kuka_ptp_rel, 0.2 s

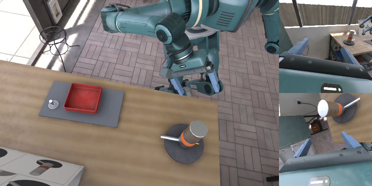R joints -33 89 63 113 -71 76 67, 427 -367 1036, 54 38 -75, -46 -61 -64, 102. L joints 24 24 17 140 -109 78 -16, 423 183 1065, 72 -69 -7, -69 -69 -22, 110. Torso joints 267. Base. Camera 636 -658 1504, -46 21 -86, 32 95 6

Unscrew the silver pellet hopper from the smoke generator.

R: PTP_REL {A1 -1.55, A2 12.25, A3 -3.46, A4 -9.29, A5 0.85, A6 3.60, A7 19.88}
R: GRIP(98.7)
